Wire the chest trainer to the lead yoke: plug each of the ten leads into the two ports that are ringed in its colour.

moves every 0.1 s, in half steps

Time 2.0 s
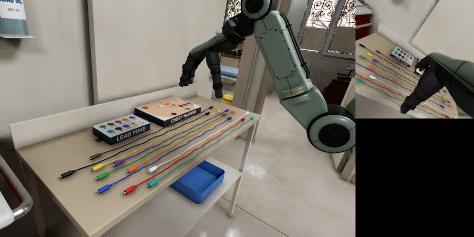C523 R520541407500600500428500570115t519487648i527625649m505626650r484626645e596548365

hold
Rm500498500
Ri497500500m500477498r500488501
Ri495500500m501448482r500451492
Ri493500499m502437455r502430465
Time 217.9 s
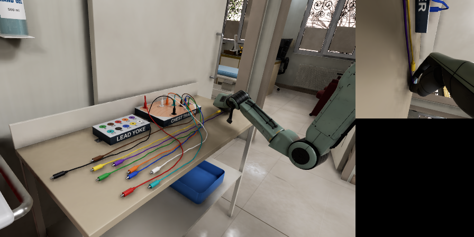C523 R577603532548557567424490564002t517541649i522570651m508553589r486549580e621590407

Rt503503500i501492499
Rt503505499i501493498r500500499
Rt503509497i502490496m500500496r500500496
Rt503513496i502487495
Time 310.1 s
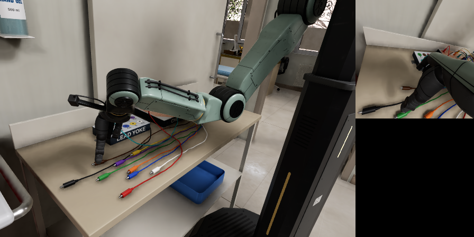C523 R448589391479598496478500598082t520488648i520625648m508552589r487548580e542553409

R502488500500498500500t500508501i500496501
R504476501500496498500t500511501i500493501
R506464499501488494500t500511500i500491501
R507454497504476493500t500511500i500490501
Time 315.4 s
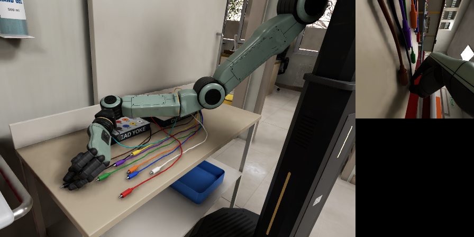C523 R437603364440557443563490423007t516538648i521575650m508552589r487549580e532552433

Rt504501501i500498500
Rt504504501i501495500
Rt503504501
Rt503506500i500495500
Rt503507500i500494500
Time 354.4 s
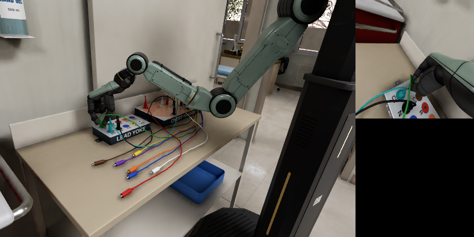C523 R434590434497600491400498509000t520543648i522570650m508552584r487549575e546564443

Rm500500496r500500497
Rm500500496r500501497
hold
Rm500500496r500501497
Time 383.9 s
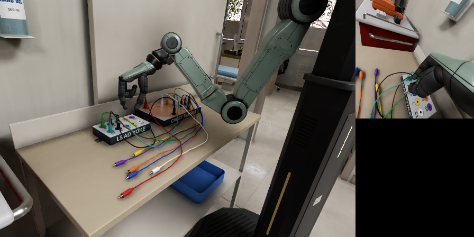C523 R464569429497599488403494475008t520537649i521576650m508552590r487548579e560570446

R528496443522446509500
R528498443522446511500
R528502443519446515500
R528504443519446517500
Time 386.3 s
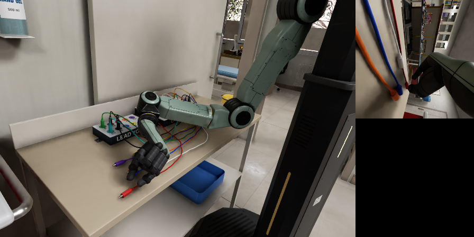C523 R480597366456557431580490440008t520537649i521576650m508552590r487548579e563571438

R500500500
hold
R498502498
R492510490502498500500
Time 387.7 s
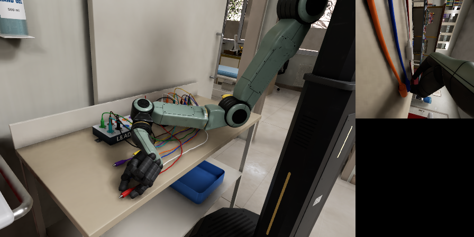C523 R476603361456557430581491442007t517538648i521576650m508552590r487548579e558569436

Rt503504500i501494500
Rt503505500
Rt503506500i501494500
Rt503505500i501493500
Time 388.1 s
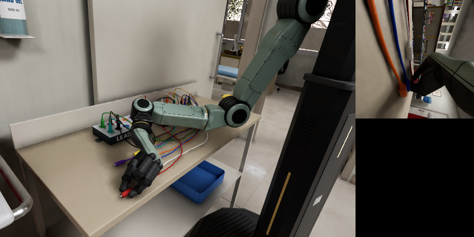C523 R476603361456557430581490442001t517542649i521571651m508552590r487548579e558569436

Rt503505500i501493499
Rt503503499i501495498
Rt503507498i502491497m500500498r500500498
Rt503511496i502487495m500499496r500500496
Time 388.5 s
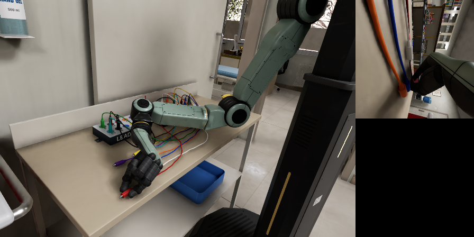C523 R476603361457557430581490442000t517543649i521570651m508552589r487548579e558569436

Rt503512496i502486495
Rm500500496r500500496
Rt503511497m500500496r500500497
Rm500500496r500500497
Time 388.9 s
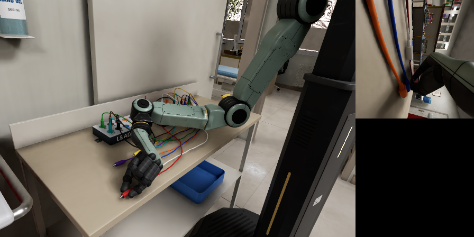C523 R477603361457557430581490442000t517544648i521570651m508552583r487548573e558569436

Rm500500496r500501497
hold
Rm500500496r500501497
hold
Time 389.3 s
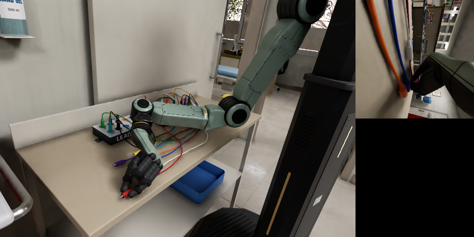C523 R477603361457557430581490442000t517544648i521570651m508552579r487549570e558569436

hold
R501498504502502498500t503514496i503482494m500501498r500502499
R503486507502504498500t503515495i503481493r500502499
R504470511502508498500t503514496i503484495m500502499r500502499
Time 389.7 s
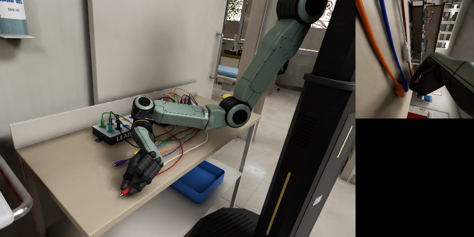C523 R477601362456558432579490440000t518543649i522568650m508553576r487551568e559569436

R506458518505514497500t502510497i501490497m500501499
R507450530510526492500t502508498i501492498
R506446538515538487500
R503446542516546485500t502509498i502490497
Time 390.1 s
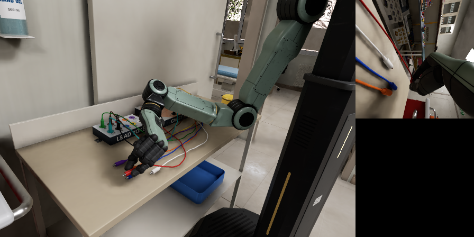C523 R477590370446567449562491422000t518543649i521569651m508554575r487552568e566572438

R502452544514550483500t502511497i502488496
R500458545513552480500t502513496i502487495
R496464544511554478500t502514495i502486495
R494468544510554476500t503516494i503484494
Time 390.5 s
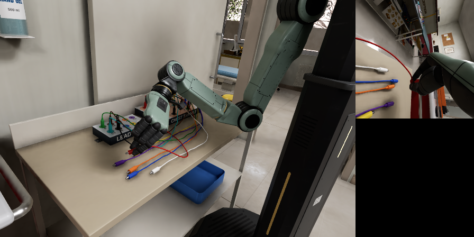C523 R477581381444580479525492403000t517543648i522568650m508554575r487552568e572574439

R494470544506554475500t503518494i503483494
R492472545504554474500t503516495i502485494
R489474547501554476500t503514496i502486495
R487476548500554475500t504515495i503485494
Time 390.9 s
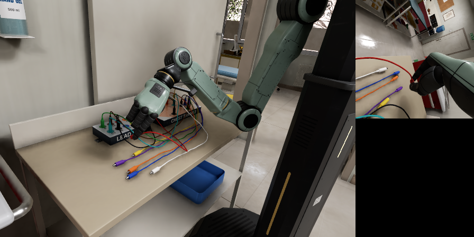C523 R476576391454589500488493401000t517543648i522568650m508554575r487552568e570573438

R485480548498554475500t504517494i503483494
R483480549493554476500t503515495i502486495
R482482551491554477500t503517495i502484495
R482484553489554477500t503515496i502485495
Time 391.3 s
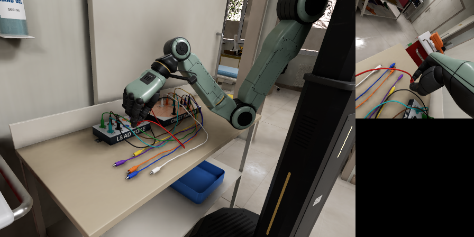C523 R473572403475596510447495415000t517543648i522568651m508554575r487552568e565572438

R479486555486554478500t504516495i503483494
R479488555484554482500t504517494
R479490557483554484500t503515495i502485494
R479492557483554486500t503513496i501487495
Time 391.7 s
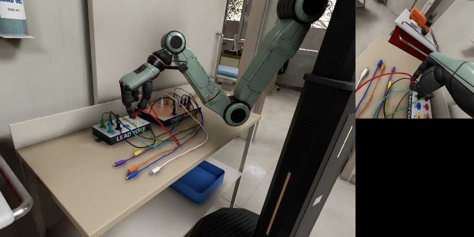C523 R469569417495600502414497449000t517543648i522568650m508554575r487552568e560570441

R479494557480554487500t503508498i501492497r500500499
R476496558478554491500
R476498558477552493500t503510497i501490497
R476500558477552495500t503509497i501491497
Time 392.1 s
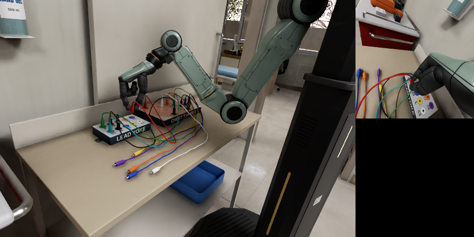C523 R465569427500599488401498484000t518543649i522569650m508554575r487552567e558569444

R478502559476554499500t503511497i502489497
R479506557477554501500t503513496i502487496
R481510557477554503500t503514496i502486495
R481516555476554505500t503516495i502484494
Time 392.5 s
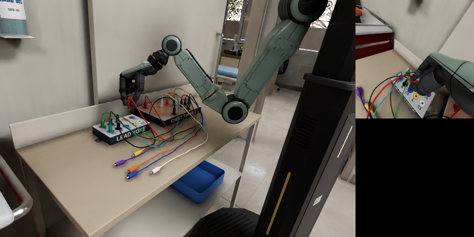C523 R459570441489594468405500531000t518543649i522568650m508554575r487552567e561571448

R482522553477554509500t503518494i503483494
R483532549479554512500
R483540545478554514500
R485542538483546512500
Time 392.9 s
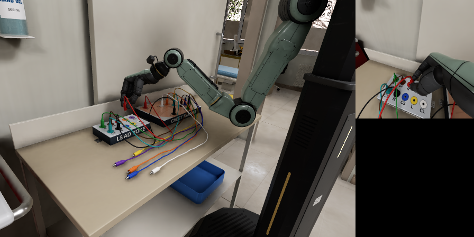C523 R454577452467586461425501566000t517543648i522568651m508554575r487552567e570573448

R490540526490534510500
R492534517494524509500
R494528509497516505500
R497516503499508504500t505512497i502488496
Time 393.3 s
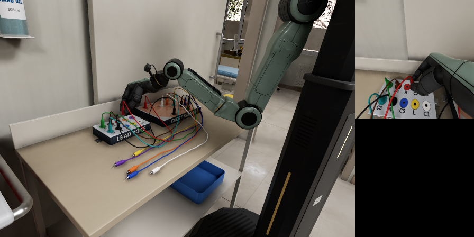C523 R451584455457582463437501577000t517543648i522568651m508554575r487552567e576575447

Rt505508498i501493498
Rt504508498
hold
Rr500500501
hold
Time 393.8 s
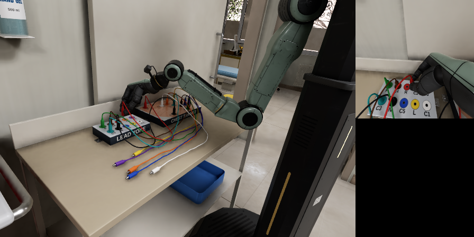C523 R451584455456582464437501578000t518543649i522569651m508554575r487552567e576575447

R493502494500502500500
R482508488
R479510485498502500500
R483508486
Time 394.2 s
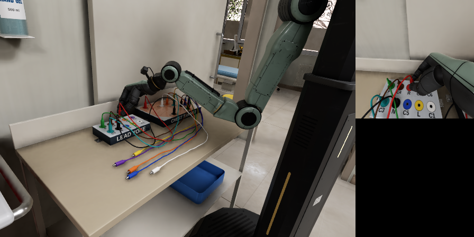C523 R448586453456582464438501578000t518543649i522569651m508554575r487552568e574575446

R490506491500500500500
R497508497
R498510500
R500510500
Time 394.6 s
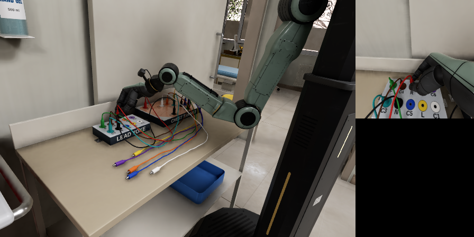C523 R447588452456582464438501578000t518543649i522569651m508554575r487552568e574574446

R500510500
R502512500
R502510500
Rt501510497i501490496
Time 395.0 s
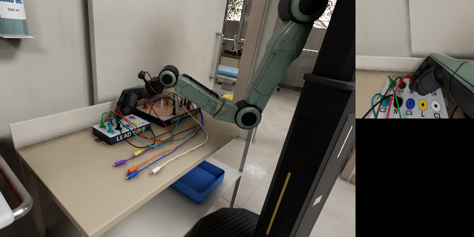C523 R447589452456582464438501578000t520543649i522569651m508554575r487552568e574575446

Rt500512497i501488496
Rt501513496i502487496
Rt501515495i503486495
Rt501517494i503483493
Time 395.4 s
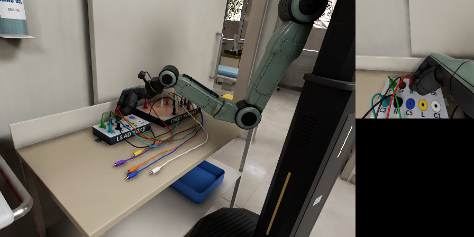C523 R447589452456582464438501578000t519544649i522568651m508554575r487552568e574575446

R502506500t501518494i503481493
R502506502
R502508502i503481493
R502510500
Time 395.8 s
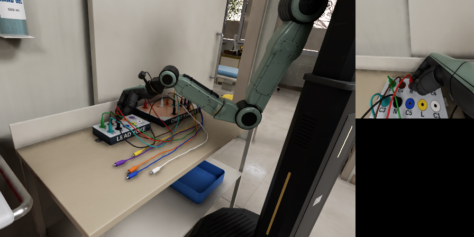C523 R447589452456582464438501578000t519544648i523568651m508554575r487552568e575575446

hold
R500510500
hold
hold
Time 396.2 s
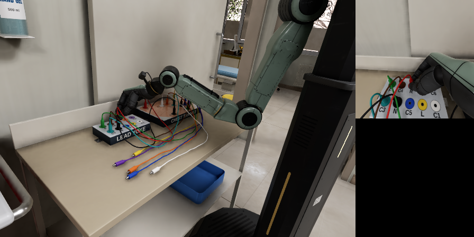C523 R447590452455582464438501578000t519544648i522568651m508554575r487552568e575575446

hold
R502512498
R502514498
R500514500
R500514500t500518494
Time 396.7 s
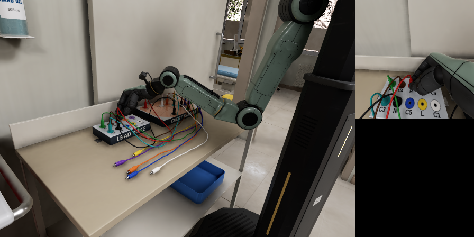C523 R447590452455582464438501578000t519544648i522568651m508554575r487552568e575575446

hold
hold
R500508498t500509497i501491497
R498492500t502495502i499507502m500499503r500499503
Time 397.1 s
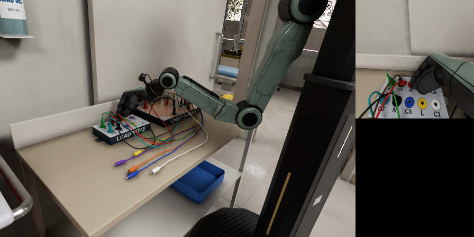C523 R447591452456582464438501578000t517549647i523562649m508554575r487552568e575575446

R500490500t502491502i498510502r500498506
R500496500m500499509r500499506
R498498498500502500500m500499506r500499506
R498498498500506500500r500499505
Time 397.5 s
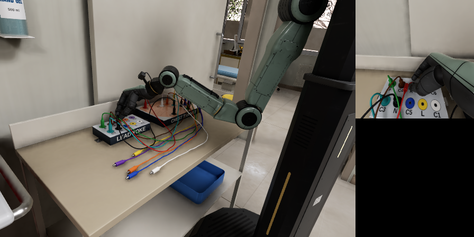C523 R447590452456582464438501579002t519541649i521571651m509552582r487550574e575575446

R498498498502508502500m499500503r500498505
R498498498502506502500
Rm500500503
Rm500500503
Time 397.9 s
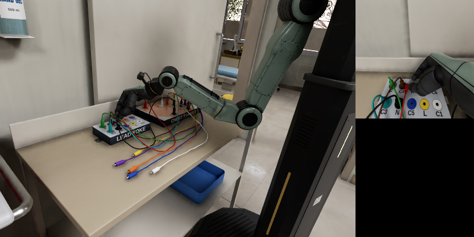C523 R447589452453582466442500581003t519540649i521572651m508552586r487548580e575575445

R500502500
Rm500501502
hold
R502496500t500499500i500501500m500500501
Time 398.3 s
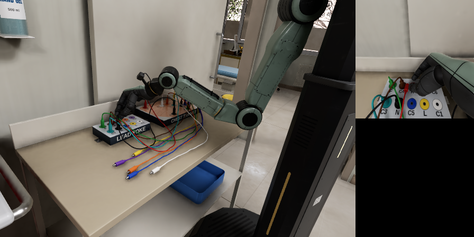C523 R447590452453582466442500581003t519540649i521572651m508553589r487548580e575575445

R507486504t500497500i500503500
R514474509503496497500
R520458513506488493500
R520450513510478490500
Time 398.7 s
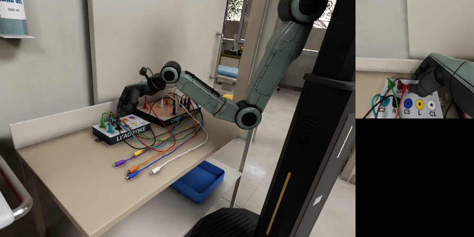C523 R450584453457584466438500579007t519538649i521575651m508552590r487548580e574575446

R515452507518464486500
R506458499522454483500
R500468492526452483500
R497478487528452486500
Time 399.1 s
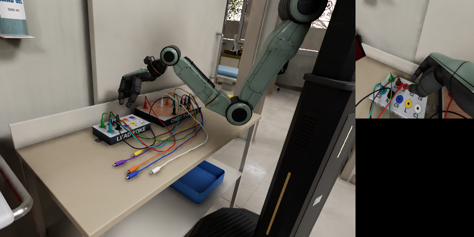C523 R453575453477593471417497555007t519537649i521575651m508552590r487548580e565572449

R495484485529452488500
R495484485529452490500
R498484483530452495500
R500486484531452497500
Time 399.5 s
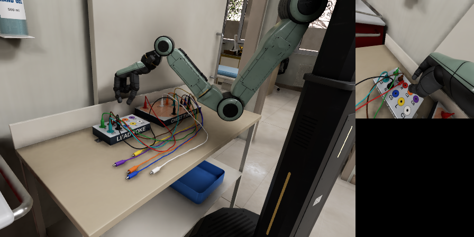C523 R452572451492599488402494520007t519537649i521575651m508552590r487548580e556568449

R500488484531452501500
R500488484530452503500
R504488484529452507500
R504492484528452511500
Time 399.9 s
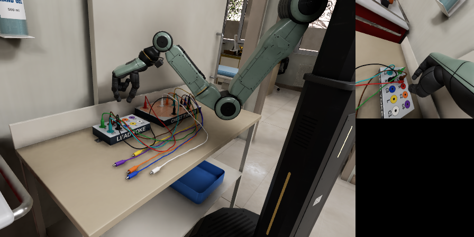C523 R453569448490599509402492481007t519537649i521575651m508552590r487548580e554567448

R503500486528452513500
R502512490527452515500
R499530494527452518500
R498542498522458519500
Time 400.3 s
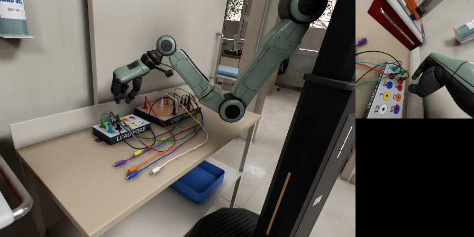C523 R452572446473593523417490445007t519537649i521575651m508552590r487548580e560570448

R496546501515468516500
R495542505510478510500
R497534505505486507500
R497520503501492504500
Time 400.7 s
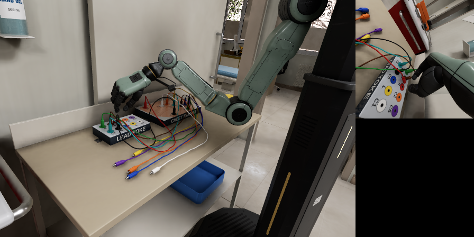C523 R450580447460588525430488429007t519537649i521575651m508552590r487548580e566572448

R500510502
R500502500
hold
hold
R498508498
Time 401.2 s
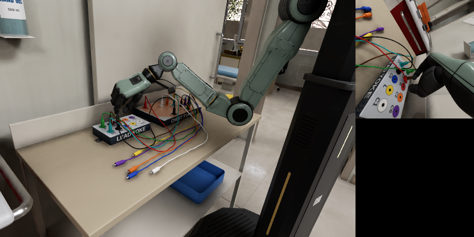C523 R450582447459588524431488429007t519537649i521575651m508552590r487548580e567572449

R495518495502500502500
R492524490
R491524488
R490522490
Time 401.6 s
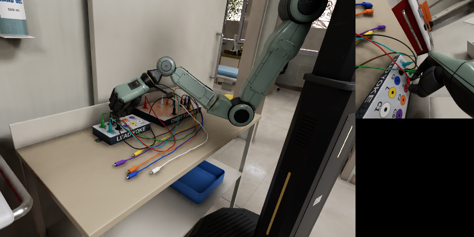C523 R449586445458587525431488429007t519537649i521575651m508552590r487548580e568573448

R490520490
R493516494i499501499
R495514497
R496510499
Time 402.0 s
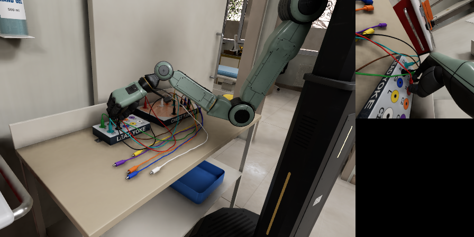C523 R447590444458587525431488428007t519537649i521574650m508552590r487548580e568573447

R500506500
hold
Ri499502500
hold
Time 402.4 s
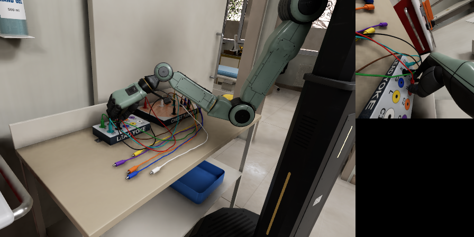C523 R447591443458587525431487428007t519537649i521575650m508552590r487548580e568573447

hold
hold
hold
Ri499501501
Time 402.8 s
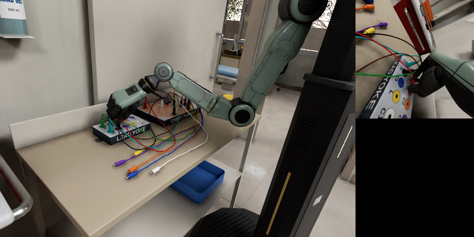C523 R447591444458587525431487428008t519537649i521576650m508552590r487548580e569573447

Rt500502500i499502501
Rt500505500i500498500
Rt500506500i501493500
Rt500506500
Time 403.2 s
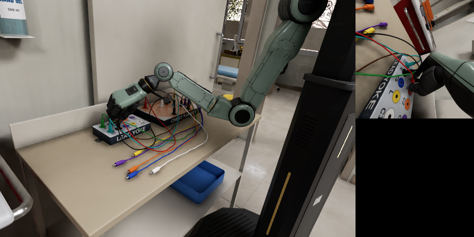C523 R447591444458587525431487428003t519541649i521574650m508552590r487548580e569573447

Rt500505500i501494500
Rt500503499
Rt501508497i502491497m500500498r500500498
Rt501513496i502486496m500499496r500500496
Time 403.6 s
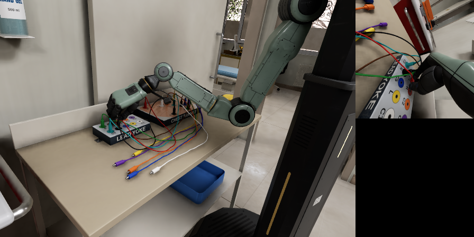C523 R447591443458587525431487429000t519543649i521571651m508552590r487548580e568573447

Rt501514496i502485495
Rm500500496r500500496
Rm500500496r500500497
Rm500500496r500500497
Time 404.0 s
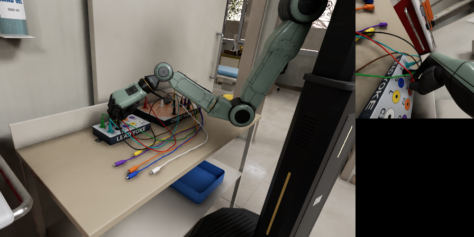C523 R447591443458587525431487429000t519544649i521570651m508552585r487548575e568573447

Rm500500496r500501497
hold
Rm500500496r500501497
hold
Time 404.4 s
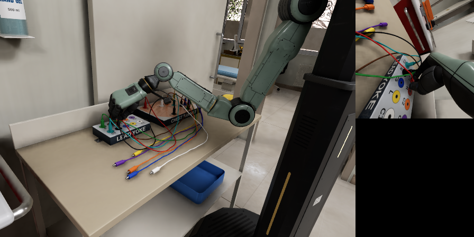C523 R447591443458587525431487428000t519544649i521570651m508552579r487550570e568573447

Rm500501497r500501497
hold
hold
R500490500498500500500t502516495i502485495m500501498r500501499
R502480502t502517494i503483494
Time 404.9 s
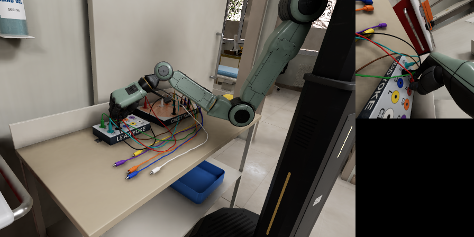C523 R447590443458588524431487429000t519544649i521570651m508554577r487551568e568573447

R507468506498500498500
R509458506495504497500
R508456510488518491500
R505462513479534483500
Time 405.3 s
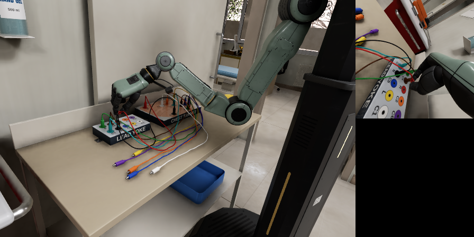C523 R449581445465591521424486437000t519544649i522570651m508554575r487551567e565572448

R501474515476542480500
R497488512474546480500
R495496511473546482500
R495498511473546485500
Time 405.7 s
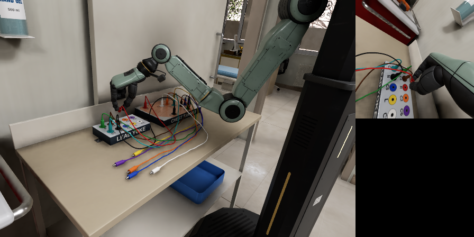C523 R449579448485598510405489470000t518544649i522570651m508554575r487551567e559570449

R497500514470548489500
R499500514469548493500
R499502514468546495500
R499506512468546497500
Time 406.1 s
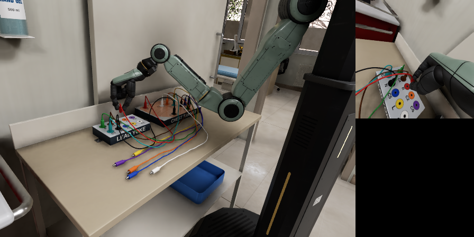C523 R449579450491599489401491508000t518544649i522570651m508554575r487551567e558569449

R501508513469548501500
R503508513470548505500
R504510511469546509500
R504514511471548512500
